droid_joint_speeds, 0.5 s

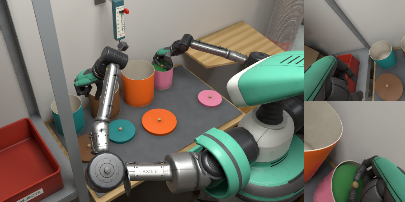R joints 81 27 -76 57 63 -53 20, 707 -166 110, 5 1 -100, 98 20 5, 10, tips 17 29 106, 19 63 108, 6 45 63, -10 43 56, -22 42 51. L joints 112 68 -79 108 70 -101 64, 481 337 353, 0 0 -100, -85 -53 0, 11, tips 15 -28 124, 15 -65 126, 7 -44 75, -10 -40 66, -22 -39 59. Torso joints 313. Base. Camera -294 696 1111, 57 -46 -68, -61 -79 3

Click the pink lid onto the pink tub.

[0.05, 0.01, 0.03, 0.02, 0.02, -0.08, -0.01, 0.94, 0.000, 0.003, -0.001, -0.001, -0.005, -0.002, 0.000, -0.002, 0.021, 0.001, -0.005, 0.018, 0.001, -0.005, 0.016, 0.00, 0.00, 0.00, 0.00, 0.00, 0.00, 0.00, 0.88, 0.000, 0.000, 0.000, 0.000, 0.000, 0.000, 0.000, 0.000, 0.000, 0.000, 0.000, 0.000, 0.000, 0.000, 0.000, 0.000, 0.000, 0.000, 0.000]
